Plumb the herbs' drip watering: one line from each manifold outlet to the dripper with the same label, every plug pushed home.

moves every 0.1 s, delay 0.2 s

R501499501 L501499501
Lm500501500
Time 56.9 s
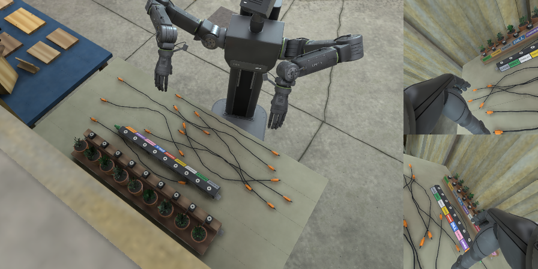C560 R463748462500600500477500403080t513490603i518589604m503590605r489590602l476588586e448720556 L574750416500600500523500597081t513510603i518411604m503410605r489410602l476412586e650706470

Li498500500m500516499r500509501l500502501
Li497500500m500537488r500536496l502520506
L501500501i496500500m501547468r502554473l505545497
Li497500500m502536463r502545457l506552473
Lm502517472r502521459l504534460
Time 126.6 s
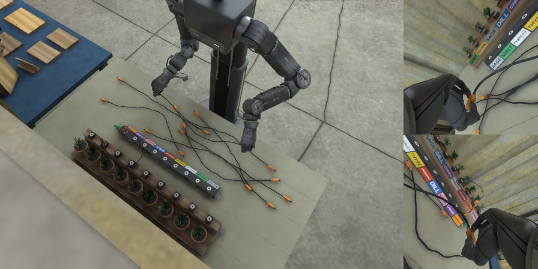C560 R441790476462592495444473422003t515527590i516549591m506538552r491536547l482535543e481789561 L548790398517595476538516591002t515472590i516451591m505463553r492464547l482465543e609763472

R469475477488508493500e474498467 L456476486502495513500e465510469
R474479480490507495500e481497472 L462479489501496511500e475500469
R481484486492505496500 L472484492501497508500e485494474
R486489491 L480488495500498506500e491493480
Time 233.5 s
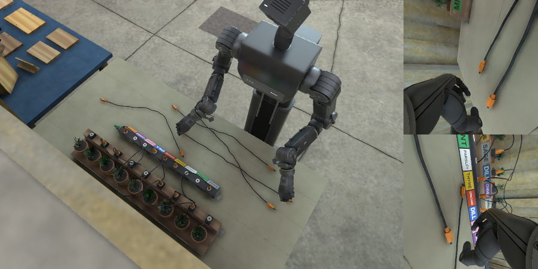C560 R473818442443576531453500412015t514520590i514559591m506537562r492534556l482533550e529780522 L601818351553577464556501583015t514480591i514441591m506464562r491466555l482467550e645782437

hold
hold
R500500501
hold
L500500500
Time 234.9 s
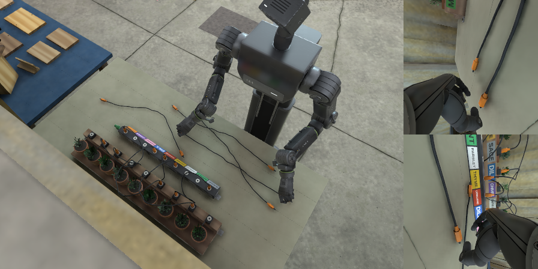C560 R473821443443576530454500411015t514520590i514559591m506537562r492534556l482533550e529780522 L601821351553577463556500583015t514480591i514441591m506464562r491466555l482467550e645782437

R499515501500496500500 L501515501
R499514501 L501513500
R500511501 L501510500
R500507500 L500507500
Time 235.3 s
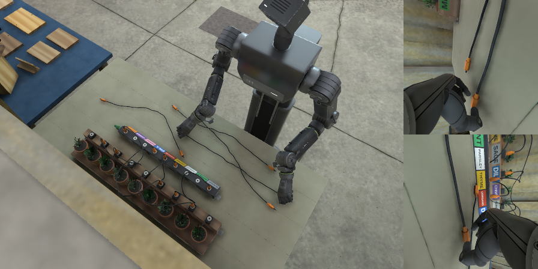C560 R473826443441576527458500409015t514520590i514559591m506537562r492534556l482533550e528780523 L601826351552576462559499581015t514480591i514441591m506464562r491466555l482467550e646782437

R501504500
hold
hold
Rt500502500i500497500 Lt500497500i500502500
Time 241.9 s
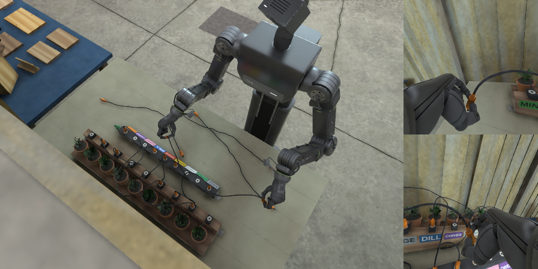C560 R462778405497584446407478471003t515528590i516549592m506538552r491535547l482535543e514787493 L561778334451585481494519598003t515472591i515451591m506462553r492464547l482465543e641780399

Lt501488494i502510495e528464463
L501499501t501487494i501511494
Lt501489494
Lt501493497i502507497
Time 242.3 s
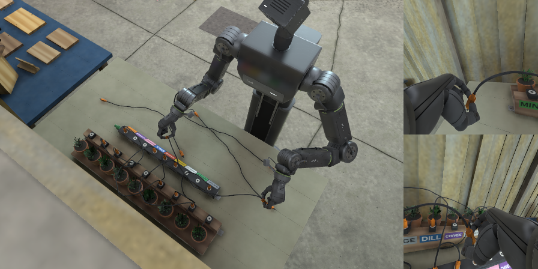C560 R462778405497584446407478471003t515528590i516549592m506538552r491535547l482535543e514787493 L561778334451585481494519598002t514472590i515451591m506462553r492464547l482465543e651769386

Lt500495498i501505498
hold
Lt500494497
Lt501494497
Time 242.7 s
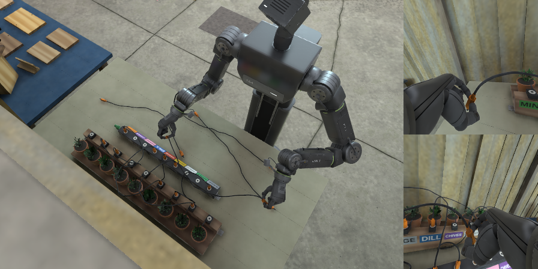C560 R462778405497584446407478471003t515528590i516549592m506538552r491535547l482535543e514787493 L561778334451585481494518598003t514472591i515451592m506462553r492464547l482465543e651768386

hold
Re482494512
Re464487523
Re450479531
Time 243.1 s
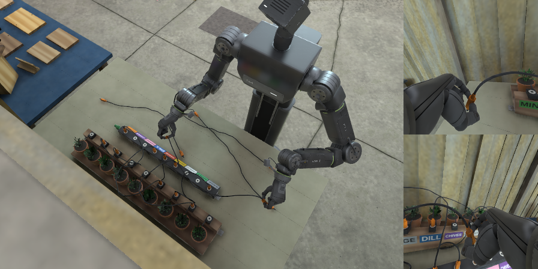C560 R462778405497584446407478471003t515528590i516549592m506538552r491535547l482535543e513787494 L561778334451585481494518598003t514472590i515451592m506462553r492464547l482465543e651768386

Rt500508496i501493497r500501500e447473530
Rt500509496i501492496e447469527
R501500501500499499500t501511495i502490495e449465523
Rt502512494i502490495e451462519
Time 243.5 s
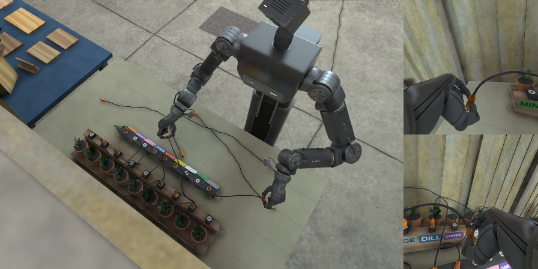C560 R462778405496584446407477471003t515528590i515549592m506538552r491535547l482535543e496779504 L561778334451585481494518598003t514472590i515451592m506462553r492464547l482465543e651768386

R501499502t502510495i502491496e463469513
Rt502511494i501490495e479481507
Rt501510495i500491495
Rt501506497i498495497r500501499
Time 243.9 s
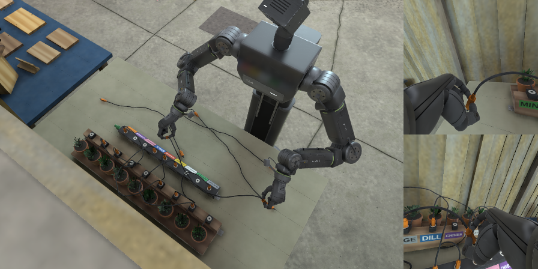C560 R462778406497584446407478471002t515528590i518549592m506538552r491536547l482535543e483768509 L561778334451585481494518598003t514472590i515451592m506462553r492464547l482465543e651768386

hold
Ri500495498
hold
hold
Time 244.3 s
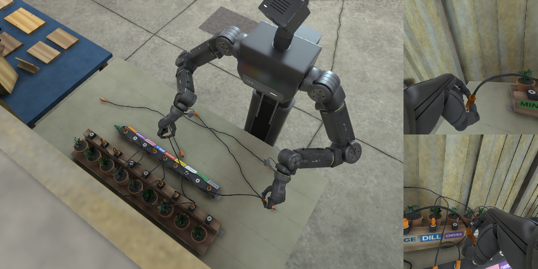C560 R462778406497584446407478470003t515528590i515549591m506538552r491536547l482535543e483768510 L561778334451585481494518598003t514472590i515451592m506462553r492464547l482465543e651768386

hold
hold
hold
hold
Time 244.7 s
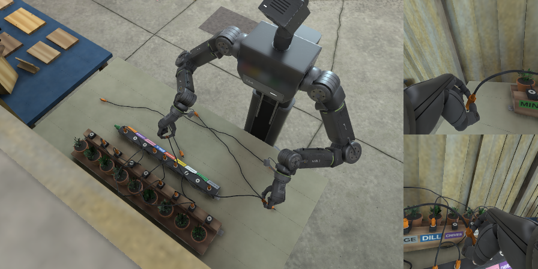C560 R462778406497584446407478470003t515528590i515549592m506538552r491536547l482535543e483768510 L561778334451585481494518598003t514472590i515451592m506462553r492464547l482465543e651768386

hold
hold
R507501494498502499500t501508496i501493497 L492500494500499502500t500493496i501507496
R515502487495503498500t501511494i502490495m500500501r500500501 L483500486501498504500t501489495i502510495e480506493
R526506479492505497500 L471501476501496508500t501489494e467511490
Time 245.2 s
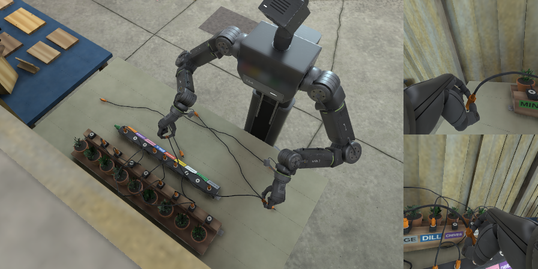C560 R462778406497584446407478470003t515528590i515549592m506538552r491536547l482535543e483768509 L561778334451585481494518598003t514472590i515451592m506462553r492464547l482465543e651769386

R533511474489506496500t501512494i502490495 L462501470502495511500t501487494i502511494e458513490
R538515472487507495500 L456501469502494514500t502485492i503513492e451514492
R539519472486507494500 L453500470502493515500t502483490i503515490e448513494
R539522474485507494500 L451501474502492516500t503481488i504517488e446511497
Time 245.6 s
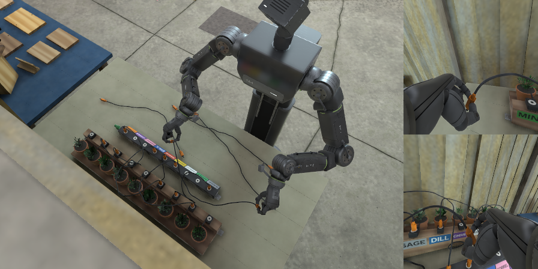C560 R470780398497579438405479478002t515528590i515549592m506538553r492536547l482535543e493778501 L551779325444581480488515598002t514472590i515451591m506462553r492464547l482465543e638773383

R538525475485507494500 L449503478502492516500t503479487i504519487
R537527476485508494500e548517485 L446504487502493516500t503478485i505521485
R536530477486508494500 L445506496502493515500
R534533477486507494500e540510486 L447510510502493515500
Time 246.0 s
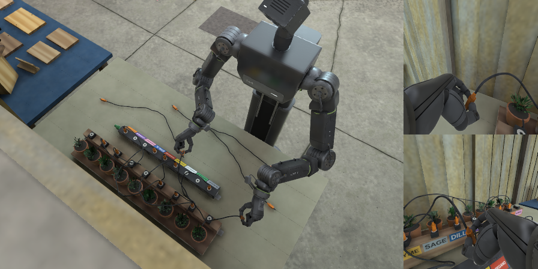C560 R483788388496567426402483490002t515528590i516549592m506538553r492536547l482535543e509786495 L533779316433570477477509597001t515471590i515451591m506462553r492464547l482465543e620776382

R532535479487506495500e526506486 L451514521502494514500t503479486i505521484e460508519
R526534481490504496500e506502486 L460520524501495510500e475504511
R520531485t502514492i502488493m500500499r500500499e491499485 L469525520500497506500t503481487i505520485e486498501
R513527489t502516491i503486492e485498487 L480527512t502485491i504516489m500499499r500499499l500500499e492497498
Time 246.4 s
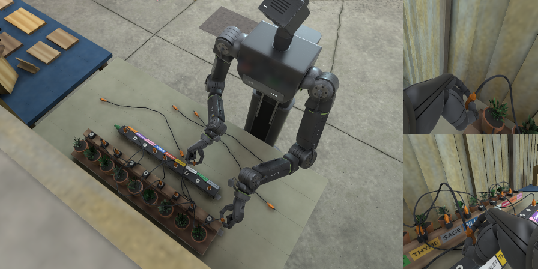C560 R494799380493555417401489500002t515528590i516549592m506538553r492536547l482535543e520788490 L515783319424559474469502595001t515470590i515451592m506462553r492464547l482465543e605779388

R508523493499500499500t503518489i503484489e489498490 L487524506t501490495i503512493m500499498e496497496
R504517496t502517490i502484490 L493518503t501488494i503513492m500500499e499497495
R502510498t502515491i503486492 L497512502t500490495i502511494e500497494
Rt501511494i502490495l500501500 Le501497495
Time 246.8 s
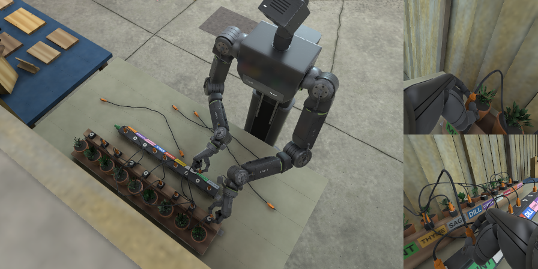C560 R499808376493552415401490502002t515529590i515549591m506538552r492536547l482535543e516788487 L508792323422556472467501594002t515471590i515451592m506462552r492463546l481465542e603778387

R501502501501500500500 Lm500500501
hold
hold
hold
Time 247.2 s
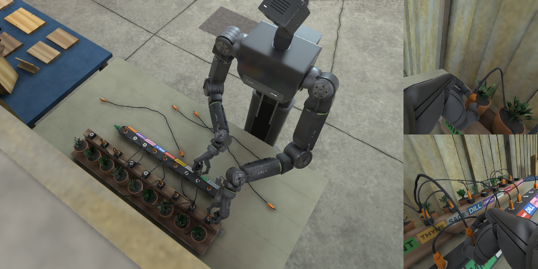C560 R499810375493552415400490502002t515529590i517549592m506538552r492536547l482536542e516788486 L507794323422556472467501594002t514471590i515451592m506462552r492463546l481465542e604777385

hold
hold
hold
hold
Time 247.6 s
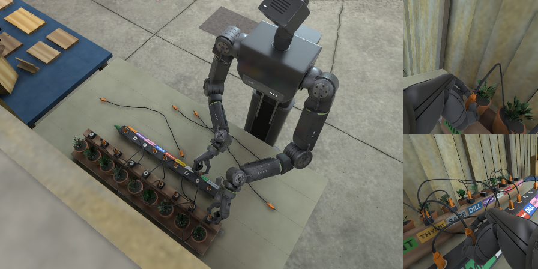C560 R499810375493553415400490502002t515529590i517549592m506538552r492536547l482536542e516788486 L507794323422556472467501594002t514471590i515451592m506462553r492463546l481465542e604777385

R500499500499500498500 L500501501499500504500
R500500499498500496500 L500503501498500507500
R500500498497500495500 L500504501497500510500
R500501499498500495500 L500504502496500510500
R500502500498500496500 L500504502497500509500
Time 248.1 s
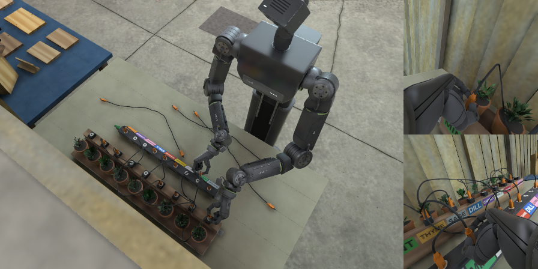C560 R499810375495552415400493502002t515529590i517549592m506538552r492536547l482536542e517788486 L507795323420552472467501594002t514471590i515451592m506462553r492463546l481465542e604778387

R500502500499500497500 L500504502498500506500
R499503498 L501505501
R497503496 L501505500
R495502494 L500505500
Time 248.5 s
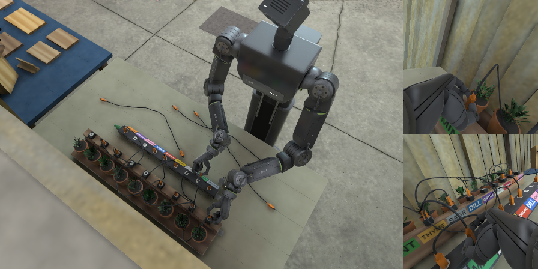C560 R499811374497550414400498502002t515529590i517549592m506538552r492536547l482536542e517788486 L507796323415544470467500594002t514471590i515451592m506462553r492463546l481465542e605780390

R495502493 L500505500
R495501493 L500506501t501489495i502512493r500500501l500500501
R495501493t501511495i501488494 L500506501t502486493i503514491
R496501495 Lt502484491i503516489
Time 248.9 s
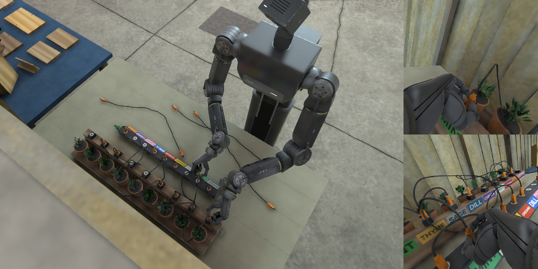C560 R497812372497550414400498502002t515529590i517549592m506538552r492536547l482536542e516788484 L507798323415543470467500594002t514471590i515451592m506462553r492463546l481465542e604780390

R498500496 L500503500t502482489i501517488
R499500498 Lt502480488i503519486
R500501499 Lt502478486i505520484
R500502501 Lt502478487
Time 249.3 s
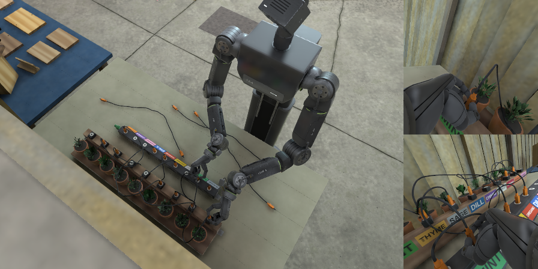C560 R496813370497550414400498502002t515528590i515548592m506538552r492536547l482536542e516787482 L507799323415543470467501594002t516471590i515451591m506462553r492463547l481465543e604780390

R500503501
R500504501 Li505521484
R500505500
R500506500t501514493i503487492
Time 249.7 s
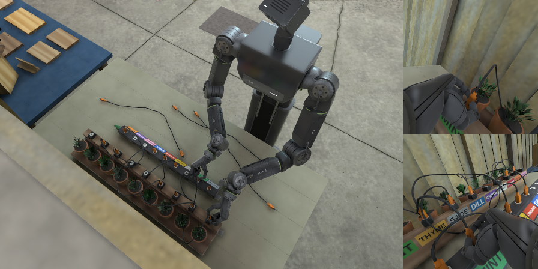C560 R496813370497550413400498502002t515528590i515548592m506538552r492536547l482536542e516788482 L507799323415543470467501594001t516470590i516451591m506462553r492463547l481465543e604780390

R500507500t501516491i503485490
R500507500t501518490i504483489
Rt501520488i504481487
Rt500522487i504480485
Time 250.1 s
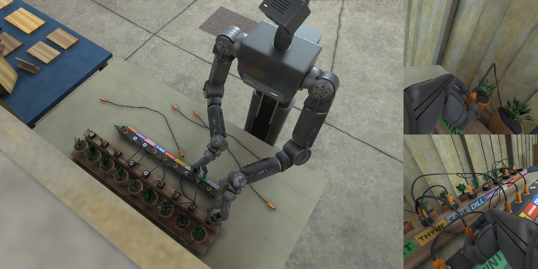C560 R496814370497550413400498502002t517528590i516548591m506538552r492536547l482536542e516787482 L507799323415543470467501594001t516470590i515451591m506462553r492463547l481465543e604780390

Rt501522486i505479484
Rt500522486
hold
R501503501
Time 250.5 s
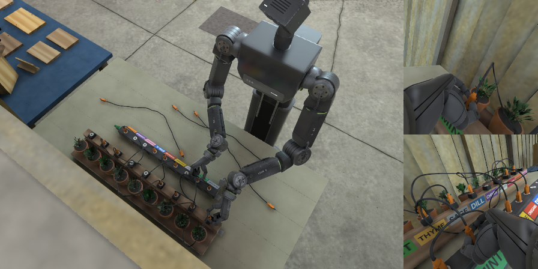C560 R496814370497550413400498502001t518529590i516548591m506538552r492536547l482536542e516788481 L507799323415543470467501594001t516470590i515451591m506462553r492463547l481465543e604780390

R501499501
R501495501e496500501
R501492501
R500490501
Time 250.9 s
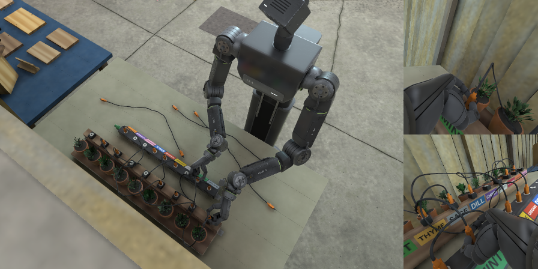C560 R496814370497550414400498502001t517529590i515548592m506538552r492536547l482536542e516788482 L507799323415543470467501594001t516470590i515451591m506462553r492463547l481465543e604780390

R501490501t500518489i504481487
R500492501t499514493i503485491m500501499r500501499l500500499
Rt499510495i502488493
Lt501479487i505521483
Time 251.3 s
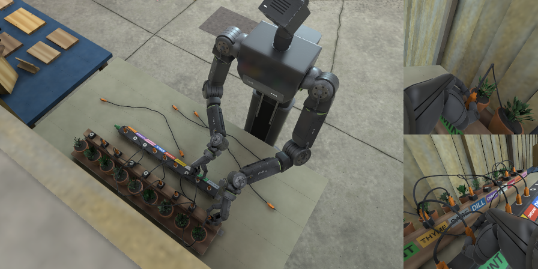C560 R496811370497550414400498502001t515529590i515548592m506538552r492536547l482536542e515788482 L507799323415543470467501594001t516470590i515451591m506462553r492463547l481465543e604780390

Rm500500501r500499500l500500501
Rt503512494i499488493
hold
R500500501500500499500
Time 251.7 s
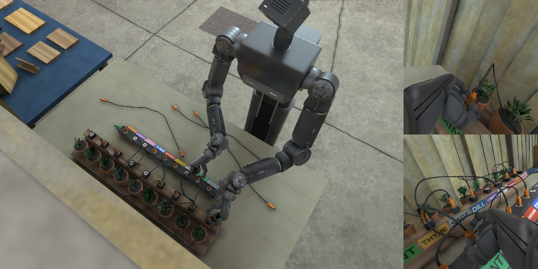C560 R496810370497550414400498502001t512529590i519548592m506539552r492537546l481536542e515788482 L507799323415543470467501594001t516470590i515451591m506462553r492463547l481465543e604780390

R500500501500499494500
R500501502500499488500
R500501503501499484500
R500502503501500483500
